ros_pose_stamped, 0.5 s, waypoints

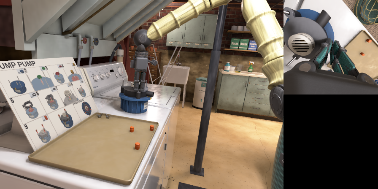R 634 -475 143, 0 1 -100, -21 98 0, 8. Camera 539 472 342, 8 -97 -24, -99 -10 7
pose: {position: {x: 0.6344, y: -0.4753, z: 0.1427}, orientation: {x: -0.108, y: 0.994, z: 0.003, w: 0.002}}
gripper: {position: 0.0083}

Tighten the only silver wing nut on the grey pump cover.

pose: {position: {x: 0.6350, y: -0.4747, z: 0.1426}, orientation: {x: -0.110, y: 0.994, z: 0.001, w: 0.001}}
gripper: {position: 0.0395}
